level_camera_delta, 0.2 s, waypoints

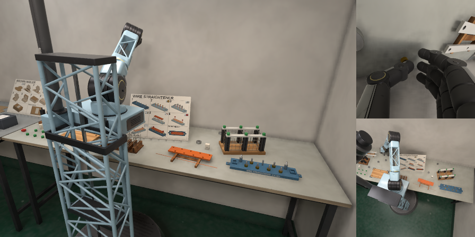R -600 613 1684, -45 83 34, -88 -47 -2, 5, tips 0 -15 176, 30 13 178, 0 13 178, -30 13 178. Base. Camera 653, 1 36 93, 100 -2 0

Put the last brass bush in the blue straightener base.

R500508500500500500501t500501499i500500500m500500500r500500500 B500500500
